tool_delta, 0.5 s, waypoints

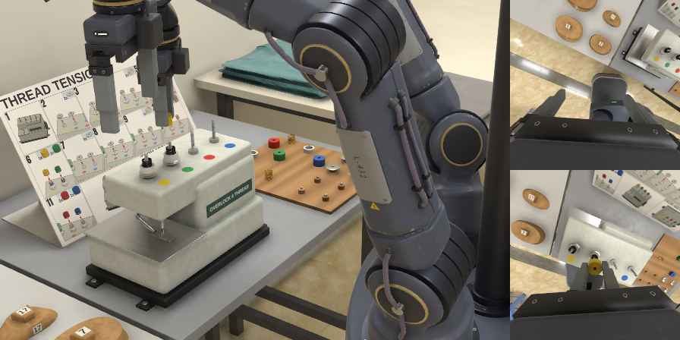R -167 527 1316, 0 100 0, 16 0 99, 26. L -166 378 982, 0 100 0, 28 0 96, 110. Base. Camera 808, -1 43 90, 100 3 0

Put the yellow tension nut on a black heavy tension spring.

R520446522501500485492 L500500500
